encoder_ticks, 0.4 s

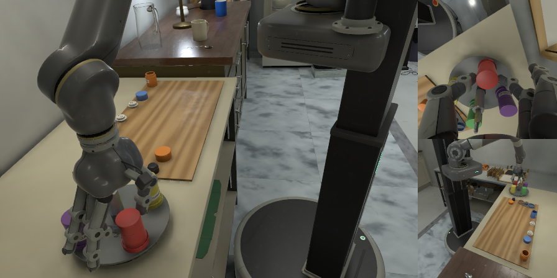R joints -50 64 41 86 -67 58 8, 195 604 105, 0 0 -100, 8 100 0, 41, tips 0 -34 175, 30 95 176, 0 31 177, -30 105 172. Torso joints 909. Base. Camera -182 800 533, 52 -64 -56, -81 -58 -8
1480,2780,2518,3026,1291,2708,2143,41,0,-34,175,30,95,176,0,31,177,-30,105,172,909,0,0,2048

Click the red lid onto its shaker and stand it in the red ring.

1478,2782,2517,3026,1291,2704,2146,40,0,-36,175,30,95,176,0,31,178,-30,106,172,909,0,0,2048
